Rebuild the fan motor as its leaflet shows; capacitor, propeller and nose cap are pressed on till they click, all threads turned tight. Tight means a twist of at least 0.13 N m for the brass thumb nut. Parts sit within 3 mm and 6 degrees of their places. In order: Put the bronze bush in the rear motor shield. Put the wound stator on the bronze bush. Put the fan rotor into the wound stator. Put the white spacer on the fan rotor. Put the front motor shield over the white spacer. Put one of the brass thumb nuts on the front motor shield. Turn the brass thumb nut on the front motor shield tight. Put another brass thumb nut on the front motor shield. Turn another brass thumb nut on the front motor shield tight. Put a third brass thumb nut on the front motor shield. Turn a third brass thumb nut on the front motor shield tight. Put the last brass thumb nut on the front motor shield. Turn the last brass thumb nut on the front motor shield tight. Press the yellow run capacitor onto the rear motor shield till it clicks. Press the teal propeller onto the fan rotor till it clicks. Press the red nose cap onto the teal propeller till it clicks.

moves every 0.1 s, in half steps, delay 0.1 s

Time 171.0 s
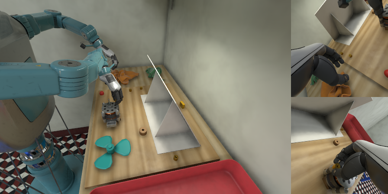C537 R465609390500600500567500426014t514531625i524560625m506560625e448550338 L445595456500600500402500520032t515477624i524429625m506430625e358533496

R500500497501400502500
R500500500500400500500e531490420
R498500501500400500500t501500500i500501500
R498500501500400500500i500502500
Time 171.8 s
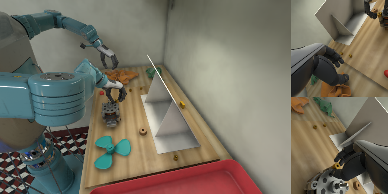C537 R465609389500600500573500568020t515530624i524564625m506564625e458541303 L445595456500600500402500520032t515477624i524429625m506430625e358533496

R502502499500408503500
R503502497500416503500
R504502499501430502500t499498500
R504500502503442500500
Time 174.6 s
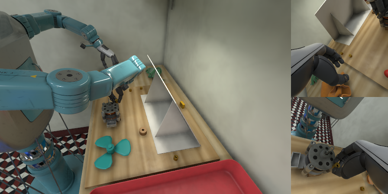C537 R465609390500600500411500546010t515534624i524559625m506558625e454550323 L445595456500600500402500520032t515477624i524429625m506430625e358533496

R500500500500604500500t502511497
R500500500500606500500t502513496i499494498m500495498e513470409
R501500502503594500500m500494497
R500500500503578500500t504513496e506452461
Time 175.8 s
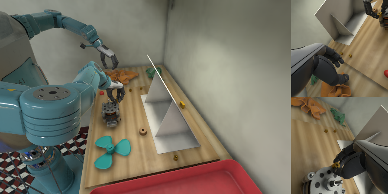C537 R465609389499600500574501567007t512536624i524559625m506556624e457547299 L445595456500600500402500520032t515477624i524429625m506430625e358533496

R503500503499614498500
R503500503499614498500t511513496e476532600
R501500502499614498500e470524603
R501500502497614500500e466516601
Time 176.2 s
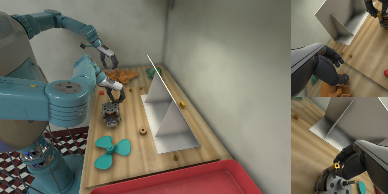C537 R465609389499600501600501491007t510535624i524558625m506555624e454554317 L445595456500600500402500520032t515477624i524429625m506430625e358533496

R501500502497614500500e468492597
R501500502497614500500e472460593
R501498502497586500500t512513496m500498499e478458569
R501498502497542500500
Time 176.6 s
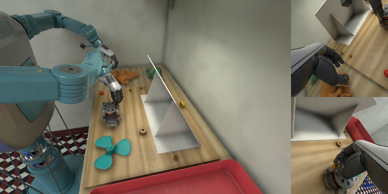C537 R465609389500600501563500422006t510536623i524558625m506555624e448553336 L445595456500600500402500520032t515477624i524429625m506430625e358533496

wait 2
Rt511512497
Rt506506499i499497499m500498499
R503498500500500500500t500499500i500501500m500501500
hold
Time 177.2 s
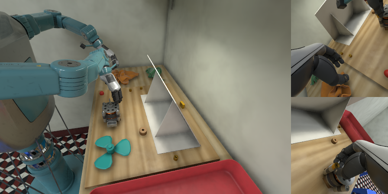C537 R465609389500600500555500417006t510536624i524559625m506555624e447550340 L445595456500600500402500520032t515477624i524429625m506430625e358533496

R502500499498492501500t501498500i500502500m500502500
R500500500498456501500t502498500i500503500m500502500
R500500500498420501500t502497500i500504500m500504500
R502500499498402501500t502497500m500504500e533494431
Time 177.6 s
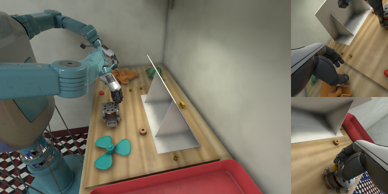C537 R465609390501600500566500425012t508533624i524561625m506557624e448549337 L445595456500600500402500520032t515477624i524429625m506430625e358533496

R502500499498398501500t502498500m500503500
R500500500498398501500m500501500e528490417
R499500498498396501500
R500500497498396501500
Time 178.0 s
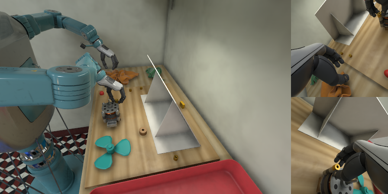C537 R465609390501600500599499490018t511529624i524564625m506561624e455547322 L445595456500600500402500520032t515477624i524429625m506430625e358533496

R502500499498398501500
R500500500501398502500m500501500e510470423
R500500500501400502500t501500500m500502500
R502502499500408503500t502500500
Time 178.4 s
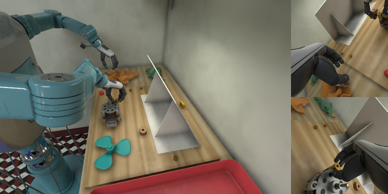C537 R465609390500600500579500562018t511529624i524564625m506561624e458542304 L445595456500600500402500520032t515477624i524429625m506430625e358533496

R503502497500416503500e501458480
R504500499501424502500
R506500500501434502500
R504500502500442500500t500499501m500500501
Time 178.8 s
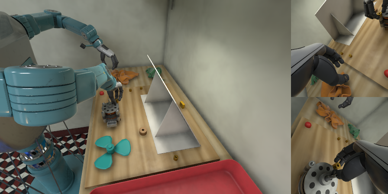C537 R465609389500600499520501598018t513530624i524564625m506563624e459532299 L445595456500600500402500520032t515477624i524429625m506430625e358533496

R504500502500444500500e499544498
R503500503500434500500e494586500
R502500499501424502500m500501500e490594516
R499500498501430502500
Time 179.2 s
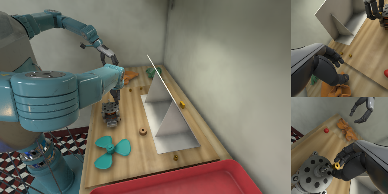C537 R465609390500600499482501598019t513529624i524564625m506563625e458541300 L445595456500600500402500520032t515477624i524429625m506430625e358533496

R498500501502460499500t501500500
Ri500501500
hold
R502500499500500500500t501500500
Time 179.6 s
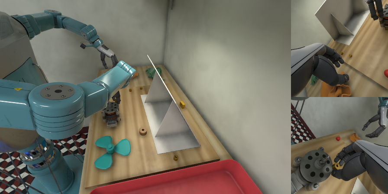C537 R465609390500600500451500587020t514529625i524564625m506564625e457549304 L445595456500600500402500520032t515477624i524429625m506430625e358533496

R500500500
hold
hold
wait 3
R500502497500502500500t501505500i500497500m501496500
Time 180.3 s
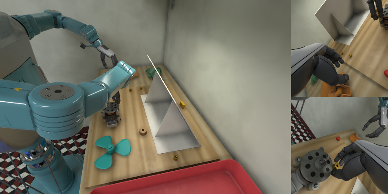C537 R465609390500600500451500587020t515529625i524564625m506564625e457549304 L445595456500600500402500520032t515477624i524429625m506430625e358533496

Rt501506500i500496500
R500500500500502500500m500496500
R498502501500502500500t500505500i500496500m500495500
R500502500500504500500t500501500i500495500m500501500
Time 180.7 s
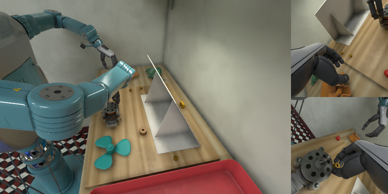C537 R465609389500600500453500588013t515534625i524561625m506560625e457549303 L445595456500600500402500520032t515477624i524429625m506430625e358533496

R500502500t500505499i499499500m500499500
R500502500500502500500t501510497i499498499m500497498
R500502500500502500500t502514495i498496498m499494497
R500502500500504500500
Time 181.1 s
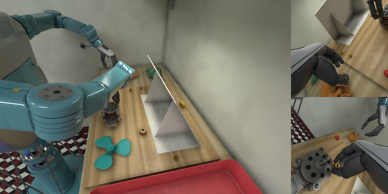C537 R465609389500600500455500589010t515535624i524560625m506559625e457548303 L445595456500600500402500520032t515477624i524429625m506430625e358533496

R500500500500508500500t502514496i499494498m499494498
R501500502500532500500t502513496m500494498e503480482
R501500502500558500500
R501502502500570500500
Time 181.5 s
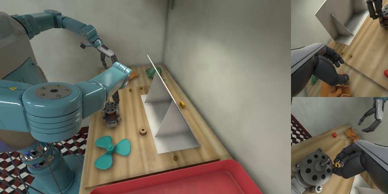C537 R465609389500600500470500595009t514536624i524560625m506559625e458547301 L445595456500600500402500520032t515477624i524429625m506430625e358533496

R500502500500570500500
R497502500501568502500e498504483
R497502500501570502500t506513496i498493498e491552484
R498502501500584500500e483584496
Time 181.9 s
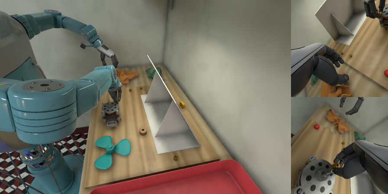C537 R465609389500600500520500598007t510536624i524560625m506558624e458541296 L445595456500600500402500520032t515477624i524429625m506430625e358533496

R501500502500600500500t510513496
R503500500500610500500
R503500500500610500500
R500500503502576499500
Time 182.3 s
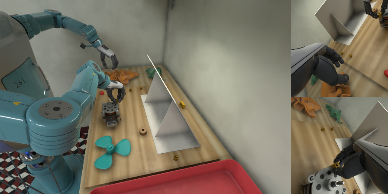C537 R465609389499600500580501561006t510537624i524559625m506556624e455556299 L445595456500600500402500520032t515477624i524429625m506430625e358533496

R500500503500534497500t512513496m500499499
hold
Rt511511497m500499500
Rt509509497m500499500
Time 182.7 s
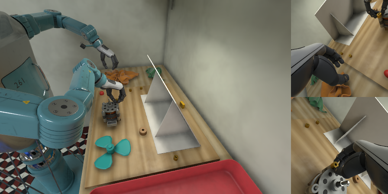C537 R465609389501600501592499539004t512538623i524560625m506554623e454560306 L445595456500600500402500520032t515477624i524429625m506430625e359533496

R498500504498498501500t503504499i500497499
Rt499500500i500501500m500501500
R500500503498498501500t500499500m500502500
R498500501498496501500t501498500i500502500m500503500
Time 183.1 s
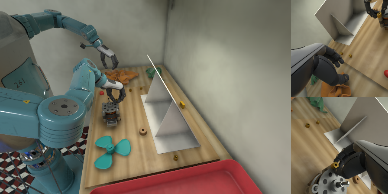C537 R465609389501600500592499540006t510537624i524561625m506554623e454559306 L445595456500600500402500520032t515477624i524429625m506430625e358533496

R498500501500474503500t503498500i500503500m500504500
R498500501500448503500t503497500i500505500m500505500e508482461
R501500502500434500500t503497500i500502500
R501500502500432500500t503498499i500501500
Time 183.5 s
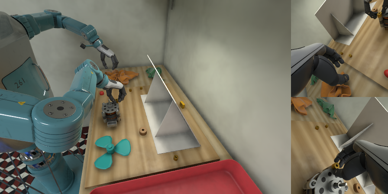C537 R465609389500600500578500562014t510533624i524564625m506558623e455557302 L445595456500600500402500520032t515477624i524429625m506430625e358533496

R503500500500454500500
R502500499501482502500t501500500
R500500500501496502500t499500500
Rt500499501m500501501
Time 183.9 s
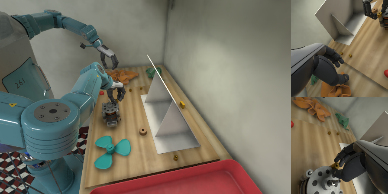C537 R465609389500600500558500581016t512531623i524564625m506560623e455554296 L445595456500600500402500520032t515477624i524429625m506430625e358533496

R500500500t501499501m500502502
Rt503502501i500496500m500501502
Rt503504501i500495500m500498502
Rt502505500i500495500
Rt501500500i500495500m500496500
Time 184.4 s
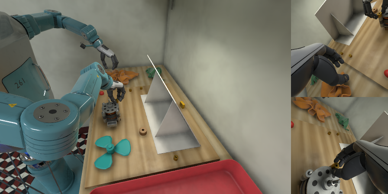C537 R466609389500600500558500581014t514532625i524561625m506560625e455555296 L445595456500600500402500520032t515477624i524429625m506430625e358533496

Ri500499500m500495500
Rm500495500
Rm500495500
Rm500495500
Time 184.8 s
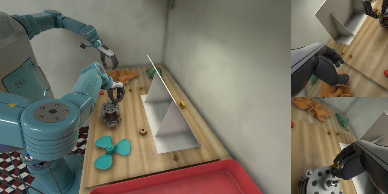C537 R466609389500600500558500581011t514531624i524560626m506555626e455555296 L445595456500600500402500520032t515477624i524429625m506430625e358533496

Rt501506499i499496499m500499499
Rt502512497i499493498m500498498
Rt502515495i499492497m500496496
hold
Ri498491497
Rt502513496m500497499
hold
Rt502515496i498490497m499496499
Rt503517494i498489496
R498500501500510500500t503518494m499495498
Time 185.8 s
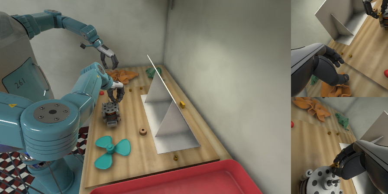C537 R466609389500600500558500581006t514534624i524559626m506552624e455555296 L445595456500600500402500520032t515477624i524429625m506430625e358533496

R498500501500538500500t503513496i498491497m500498499e498508523
R498500501500564500500t503514496i498490497
R498500501500578500500t505516494i498490496m500497498
R496500501500570500500t506519494i498489496m500494497
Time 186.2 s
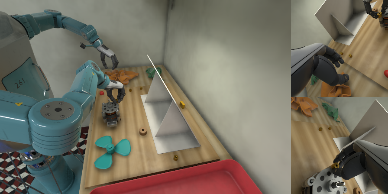C537 R465609389500600500581500558006t511535624i524558626m506553625e455557300 L445595456500600500402500520032t515477624i524429625m506430625e358533496

R498500501499542498500t508519494
R498500501t510518494m500492496
Rt512517494
hold
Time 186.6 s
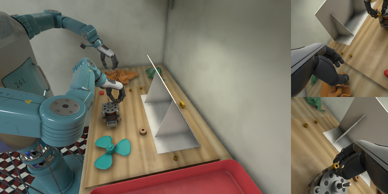C537 R465609389501600500593499536005t509536623i525557625m506554625e454560307 L445595456500600500402500520032t515477624i524429625m506430625e358533496

R497500503500506500500
R498500504501526502500t511517494i496488495m499497499e498500525
R500500506501538502500t511518494i496485495m500497500
R498498504500528500500
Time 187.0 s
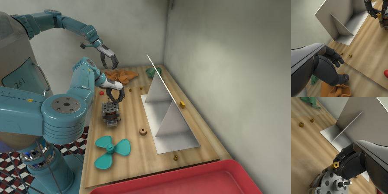C537 R465609389500600500597500525002t510537623i524558626m506549623e453560309 L445595456500600500402500520032t515477624i524429625m506430625e358533496

R500498503t512518494i497486495m500495498
hold
Rt513518493m499495496
Rt509512497i498491497m499497498
R498500504500498500500t502503499i500498499m500499500
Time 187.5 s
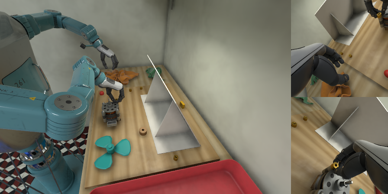C537 R465609389500600500599500517002t510537623i524558626m506548623e453561312 L445595456500600500402500520032t515477624i524429625m506430625e358533496

R500500503500490500500t500499500i500501500m501501501
R500500503500468500500t500499500i500501500m501502501
R500500503500454500500t501498500i500502500m500503500
R500500503500468500500t501498500i500502500m500504500
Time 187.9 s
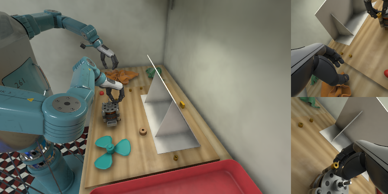C537 R465609389500600500593500536005t509534624i525560626m506548623e454560308 L445595456500600500402500520032t515477624i524429625m506430625e358533496

Rt502493500i500506499m501513501
Rt504487500i499509499m500521501
Rt506486501m500525502
Rt504494501i499504500m499516501
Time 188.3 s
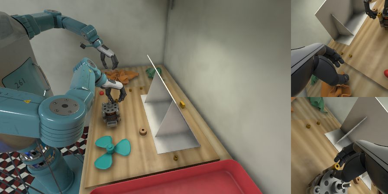C537 R465609390500600500591500540024t512526624i524567625m507563624e454560307 L445595456500600500402500520032t515477624i524429625m506430625e358533496

R500492497i500502500m500504501 L506504498500498500500
R500466497t500503500m500498501 L522514492500494500500
R504442489500498500500t500502500m500496501e511466491 L538526486500490500500
R506430468e513456470 L555538478500488500500e578496493
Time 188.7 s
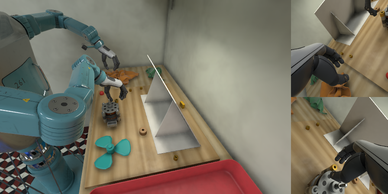C537 R465604389500600500591500540033t515523624i524570625m506572625e454558307 L448597455500600500401500517032t515477624i524429625m506430625e361533496

R508432442498496501500 L567546473500484500500e592500486
R511456416498494501500 L573550474500482500500e594510479
R514482397500494500500 L573552474500482500500e593518472
R515498389500494500500 L571550472500482497500
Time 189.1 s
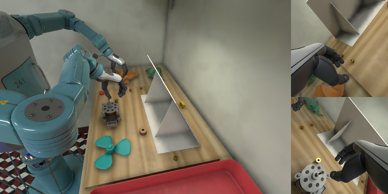C537 R467592375500600500590500543032t515523624i524570625m506570626e456550295 L462607450499600500400499505032t515477624i524429625m506430625e380534493

R513504388498492501500 L567546473502484499500
R515504389498492501500 L554536480500486500500
R513506388500494500500 L534524487499490498500
R515506386500494500500e430474386 L516510494
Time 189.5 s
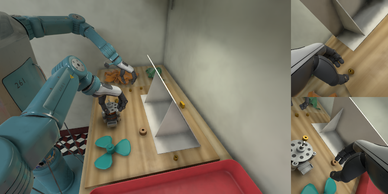C537 R470593351500600500588500548032t515523624i524570625m506570626e449549269 L475616445499600500400499494032t515477624i524429625m506430625e396539486

R513506388498492501500
R515504389498492501500 L500500500502500499500
R516504388500494500500
R516506388500494500500 L500500500
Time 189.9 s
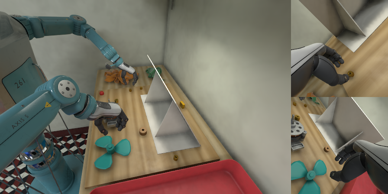C537 R473594327500600500585500553032t515523624i524570625m506570626e433543246 L476617445500600500400500493032t515477624i524429625m506430625e398540485

R514506395500494500500
R511504416500494500500
R508502440
R505500469
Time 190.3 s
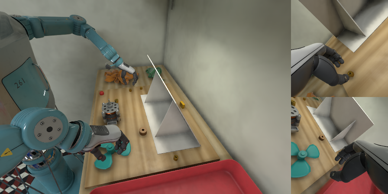C537 R476595307501600500582499557032t515523624i524570625m506570626e415538234 L476617445500600500400500493032t515477624i524429625m506430625e398540485

hold
hold
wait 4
R498500501
hold
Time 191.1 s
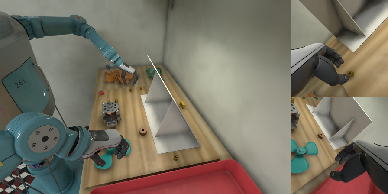C537 R476595304500600500582500557032t515523624i524570625m506570626e413537233 L476617445500600500400500493032t515477624i524429625m506430625e398540485

hold
L501518502
L503534500
L502542499
L500540500
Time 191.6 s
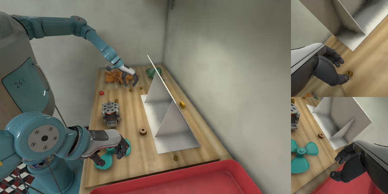C537 R476595304500600500582500557032t515523624i524570625m506570626e413537233 L476620445500600500400500493032t515477624i524429625m506430625e399542484

L500536500
L500530500
L500518500e506504495
hold
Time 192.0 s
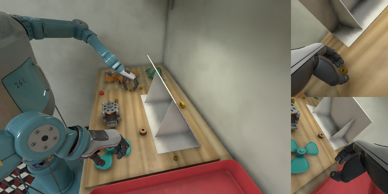C537 R476595305500600500582500557032t515523624i524570625m506570626e413537233 L476628445500600500400500493032t515477624i524429625m506430625e400546483

hold
hold
Lt500496500i500505500m500505500
hold
Li500505500
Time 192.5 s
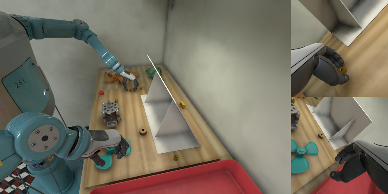C537 R476595304500600500582500557032t515523624i524570625m506570626e413537233 L476629445500600500400500493031t515476624i524430625m506430625e400546482

Lt500497500i500505500m500505500
Lt500497500i500505500m500505500
Lt500497500i500505500
Lt500497500i500505500m500505500
